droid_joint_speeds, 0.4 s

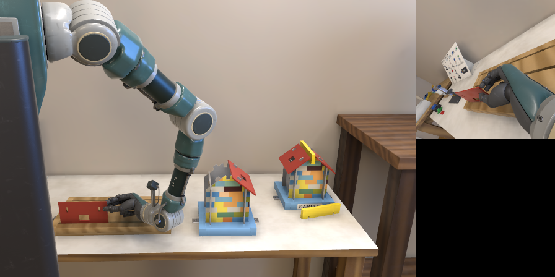R joints 26 50 -109 65 -107 -68 -104, 373 -210 85, 34 93 -17, 94 -34 0, 9, tips 15 34 124, 24 58 126, 6 59 125, -10 40 65, -22 39 60. Torso joints 891. Base. Camera -722 -89 673, 87 -37 -32, -38 -92 1

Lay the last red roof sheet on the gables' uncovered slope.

[0.00, -0.03, 0.02, 0.01, 0.02, 0.03, -0.03, 1.00, 0.000, 0.015, -0.001, -0.001, -0.013, 0.000, 0.000, -0.012, 0.000, 0.000, 0.000, 0.000, 0.000, 0.000, 0.000, 0.000, 0.000, 0.000, 0.000]
